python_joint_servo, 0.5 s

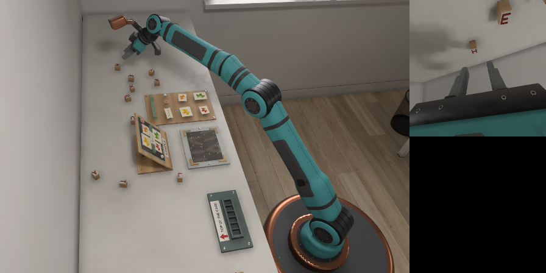R joints 39 44 45 30 58 -46, 988 -634 922, 69 -2 -73, 3 100 0, 38. Base. Camera 656 699 1907, -4 -66 -75, -100 -4 8
arm.servo_j([0.683, 0.767, 0.785, 0.521, 1.005, -0.804])
arm.gripper.move(0.038)
base.move(0.000, 0.000, 0.000)

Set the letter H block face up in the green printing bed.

arm.servo_j([0.681, 0.821, 0.722, 0.554, 0.978, -0.816])
